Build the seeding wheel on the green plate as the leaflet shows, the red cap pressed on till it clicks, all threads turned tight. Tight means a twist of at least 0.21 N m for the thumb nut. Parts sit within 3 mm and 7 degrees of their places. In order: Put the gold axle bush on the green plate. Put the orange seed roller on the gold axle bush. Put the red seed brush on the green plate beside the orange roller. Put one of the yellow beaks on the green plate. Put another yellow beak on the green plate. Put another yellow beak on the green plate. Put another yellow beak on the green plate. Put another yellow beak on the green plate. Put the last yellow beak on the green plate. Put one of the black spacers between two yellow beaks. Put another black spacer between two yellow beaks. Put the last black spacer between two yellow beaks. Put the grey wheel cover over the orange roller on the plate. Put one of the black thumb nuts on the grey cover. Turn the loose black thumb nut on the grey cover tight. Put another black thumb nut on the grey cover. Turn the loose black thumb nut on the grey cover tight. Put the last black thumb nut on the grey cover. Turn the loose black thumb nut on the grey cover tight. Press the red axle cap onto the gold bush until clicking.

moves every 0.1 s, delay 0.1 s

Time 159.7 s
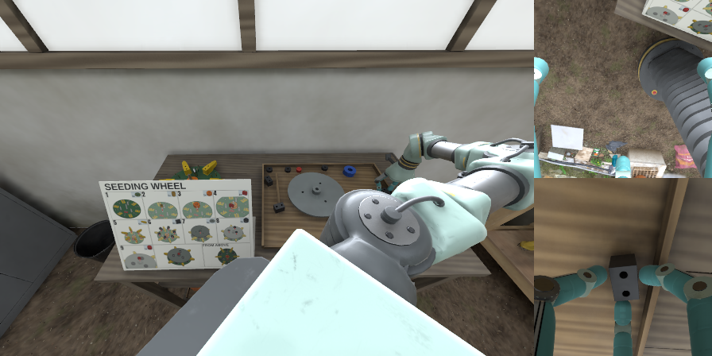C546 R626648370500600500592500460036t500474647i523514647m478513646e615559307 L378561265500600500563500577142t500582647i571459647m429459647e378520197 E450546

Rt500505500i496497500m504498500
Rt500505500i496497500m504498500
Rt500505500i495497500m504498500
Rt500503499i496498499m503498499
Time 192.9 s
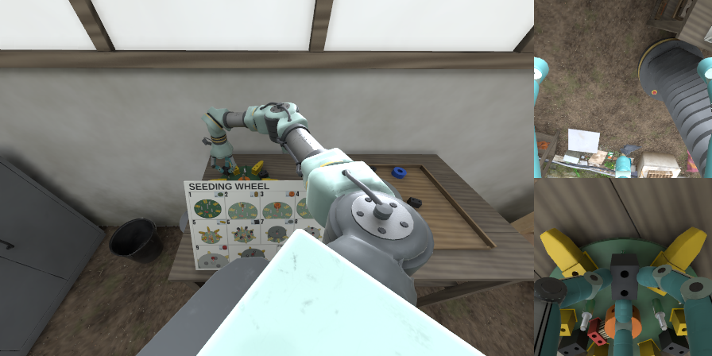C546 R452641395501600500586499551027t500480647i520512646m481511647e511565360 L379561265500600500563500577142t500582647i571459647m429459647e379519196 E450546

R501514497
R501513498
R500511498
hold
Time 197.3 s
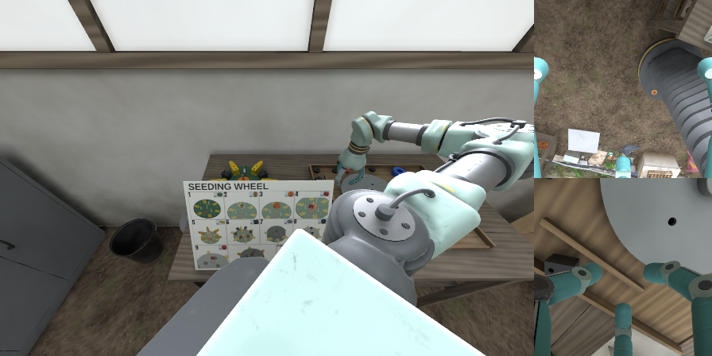C546 R583634372499600499508499400046t500469647i527515646m474516647e614553310 L379561265500600500563500577142t500582647i571459647m429459647e378520197 E450546

R587502481500539499500e515505464
R587503481500539500500e510507471
R587503481500539499500e508507476
R586504482500538499500e504510484
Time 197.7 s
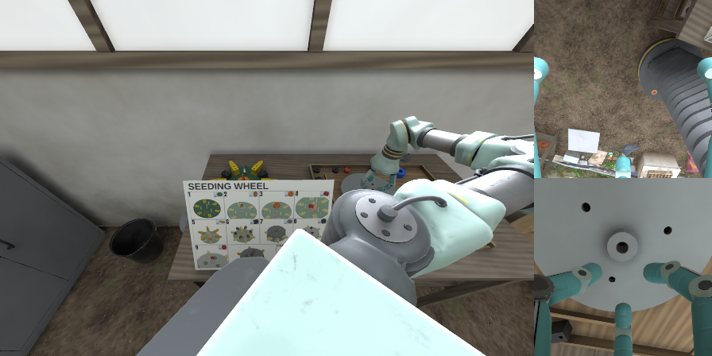C546 R611635367499600499465499406046t500469647i527515646m474516647e618555300 L378561265500600500563500577142t500582647i571459647m429459647e378519197 E450546

R586506482500538499500
R582508482501536499500
R573515483501532499500
R559521486501526499500
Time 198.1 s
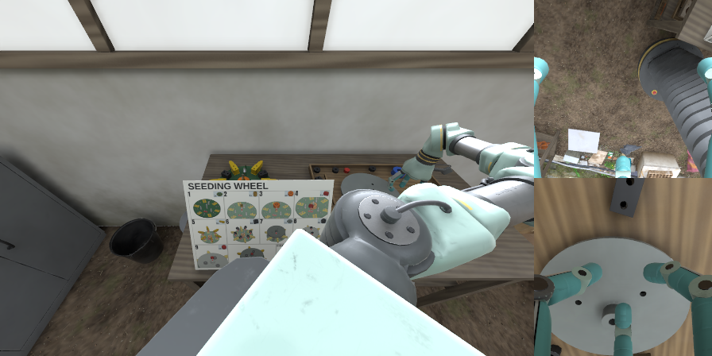C546 R638638362499600499431499428046t500469647i527515646m474516647e618560298 L378561265500600500563500577142t500582647i571459647m429459647e378520197 E450546

R539525491500517499500
R520526495
R508519498
hold
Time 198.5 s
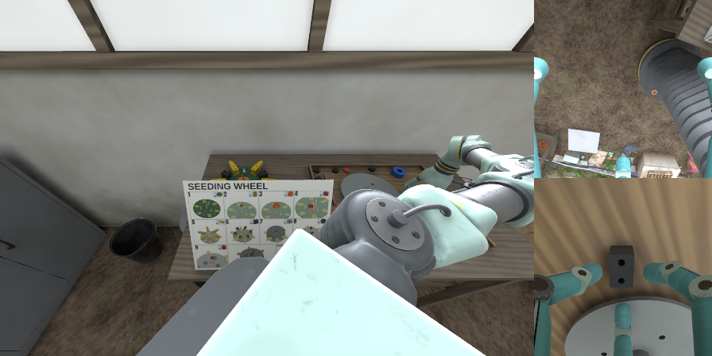C546 R650646360499600500418499442046t500469647i527515646m474516647e616566302 L378561265500600500563500577142t500582647i571459647m429459647e378520197 E450546

hold
hold
hold
hold
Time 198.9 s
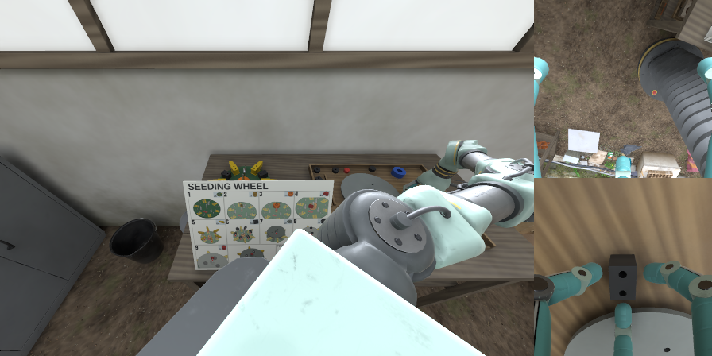C546 R650648360499600500418499443046t500469647i527515646m474516647e616567302 L378561265500600500563500577142t500582647i571459647m429459647e378520197 E450546

hold
hold
hold
R499498499
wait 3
Rt500506500i496498500m504497500
hold
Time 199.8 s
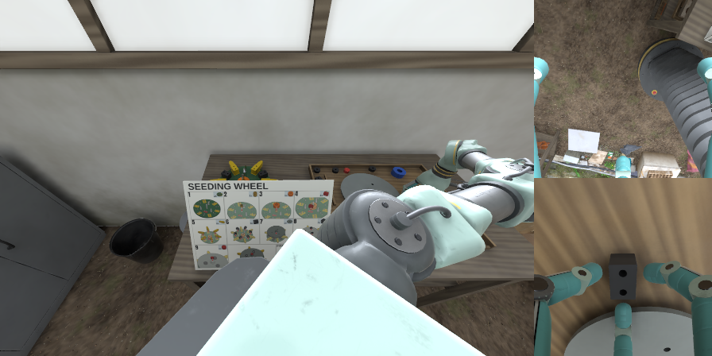C546 R650647360500600500418499443045t500469647i527515646m474516647e616567302 L378561265500600500563500577142t500582647i571459647m429459647e378520197 E450546

Rt500506500i496498500m505497500
Rt500506500i496498500m505497500
Rt500506500i496498500m505497500
Rt500506500i496498500m505497500
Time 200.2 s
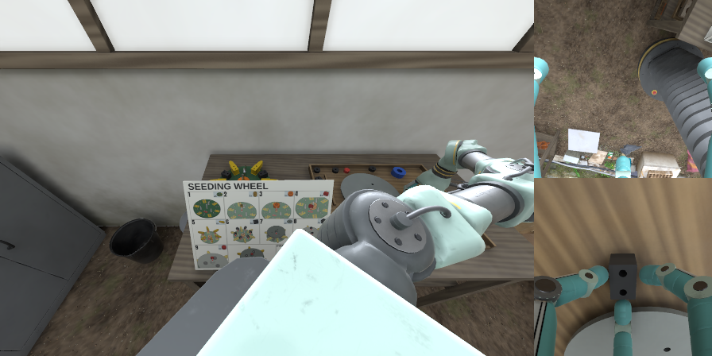C546 R650647360500600500418499443032t500477647i522513647m479512647e616567302 L378561265500600500563500577142t500582647i571459647m429459647e378520197 E450546

Rt500501500i499499500m502499500
Rt500504498i496497498m505498498
Rt500505497i493496497m507496497
hold
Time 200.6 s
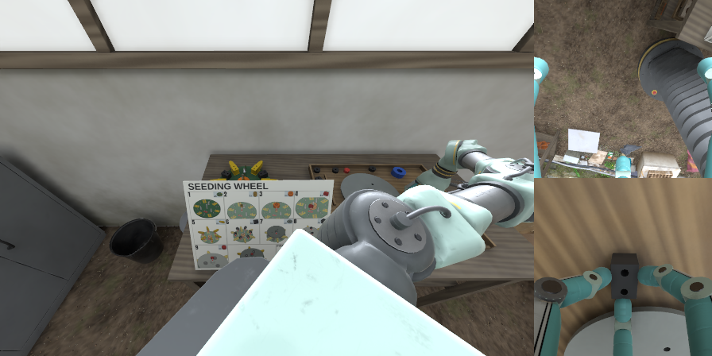C546 R650647360500600500418499443028t500479647i521512647m481511647e616567302 L378561265500600500563500577142t500582647i571459647m429459647e378520197 E450546

R498490499t500506498i493495497m507496497
R495474499i493495497e504485492
R480462500501498500500e508475483
R459459501501494500500t500506498e509470476
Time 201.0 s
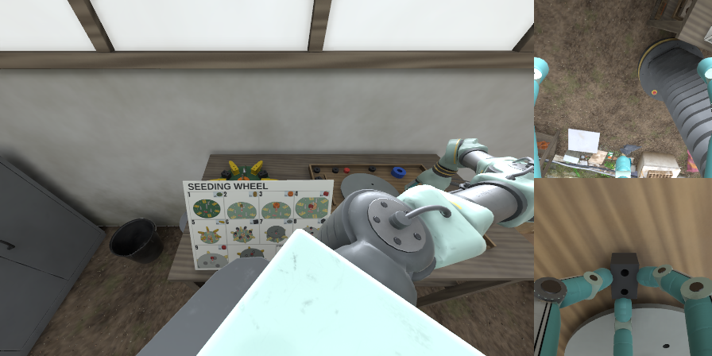C546 R649644360500600500418499442027t500480647i520512646m482511647e617563300 L378561265500600500563500577142t500582647i571459647m429459647e378520197 E450546

R437466502500491500500i492495497e508474477 Le500500501
R423476503500489500500
R416486504500489500500
R414492504500488500500
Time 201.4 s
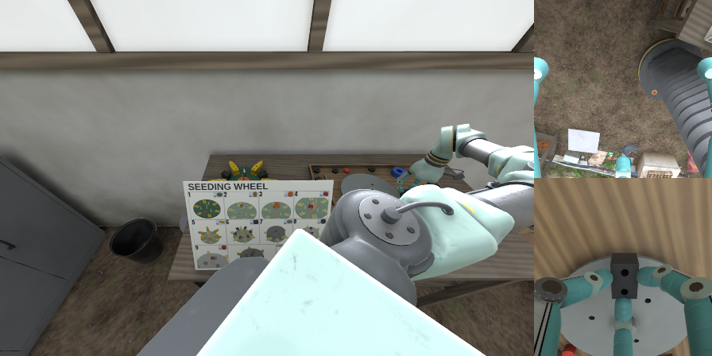C546 R630634361500600500424500435027t500480647i520512646m482511647e620556294 L378562265500600500563500577142t500582647i571459647m429459647e378520197 E450546

R413495505500488501500e497497509
R413497504500488501500e495502518
R413497504500488501500e493504525
R413497504500488501500e490504532
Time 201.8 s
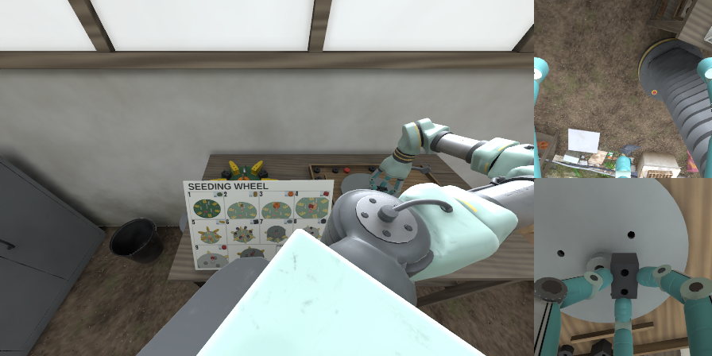C546 R603633363500600500433500426027t500480647i520512646m482511647e619555297 L378561265500600500563500577142t500582647i571459647m429459647e378520197 E450546

R413497504500488501500e487504538
R413497504500488501500e483505544
R413497504500488501500e478504550
R413497504500487500500e472504556
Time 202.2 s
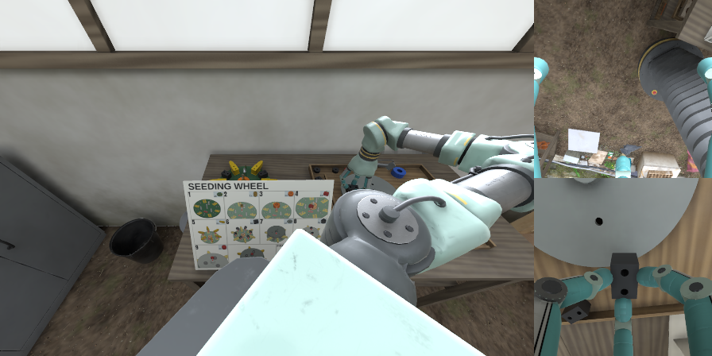C546 R575632364500600500443500418027t500480647i520512646m482511647e614556310 L378561265500600500563500577142t500582647i571459647m429459647e378520197 E450546

R414497503500487500500e466504559
R414497503500488500500
R414497504500488501500
R414496504500488501500
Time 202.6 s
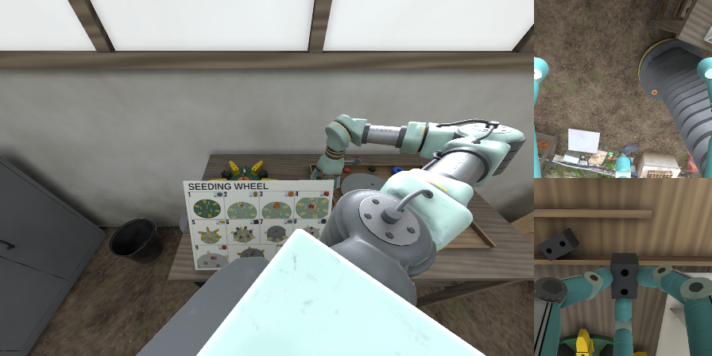C546 R548632365500600500455500411027t500480647i520512646m482511647e602557329 L379561265500600500563500577142t500582647i571459647m429459647e378520197 E450546

R413497504500488501500
R413497504500488500500
R413497504500488500500
R413497503500488500500
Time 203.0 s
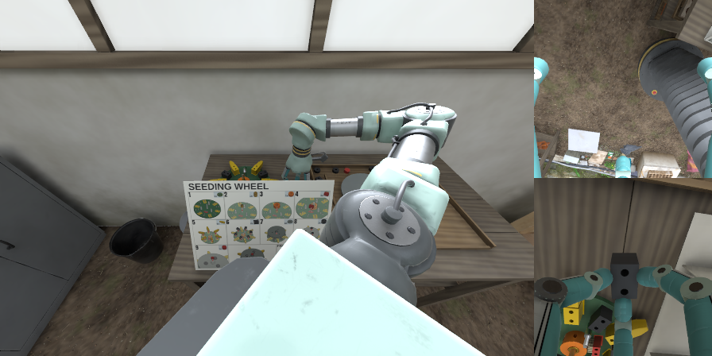C546 R520631367500600500467500405027t500480647i520512646m482511647e582556347 L379561265500600500563500577142t500582647i571459647m429459647e379520196 E450546

R414497503500488501500e421497542
R414497503500488501500e418495536
R414497504501488501500
R414497504501488501500
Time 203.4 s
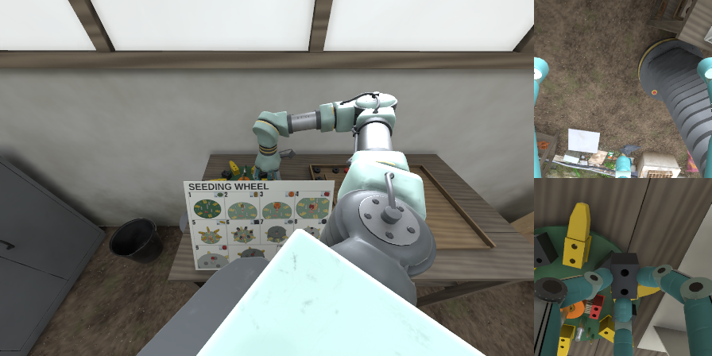C546 R493631368500600499480499402027t500480647i520512646m482511647e557555359 L379561265500600500563500577142t500582647i571459647m429459647e379520196 E450546

R414498504501488500500
R415500504500488500500
R422506503500489501500
R433513502500491501500
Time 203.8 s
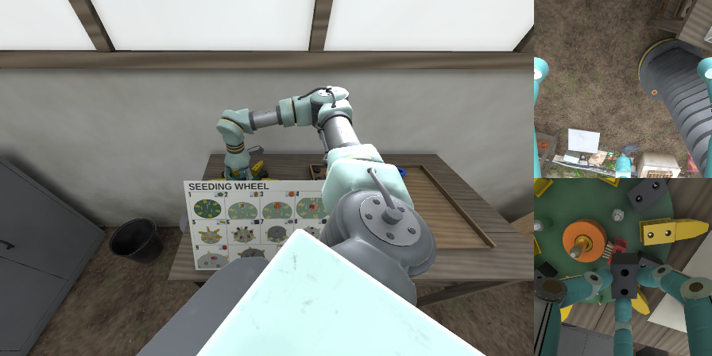C546 R466631370501600500493500400027t500480647i520512646m482511647e531555363 L379561265500600500563500577142t500582647i571459647m429459647e379519196 E450546

R451519501501493501500
R472523500
R488521499i493494497
hold
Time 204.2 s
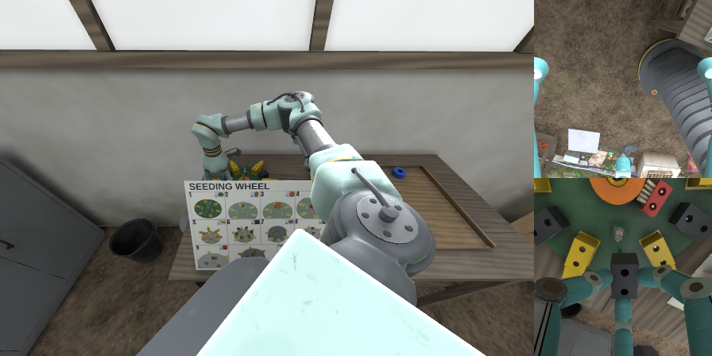C546 R451638370500600500501500400027t500480647i520512646m482511647e518560362 L379561265500600500563500577142t500582647i571459647m429459647e380519196 E450546

hold
R501501499
hold
hold
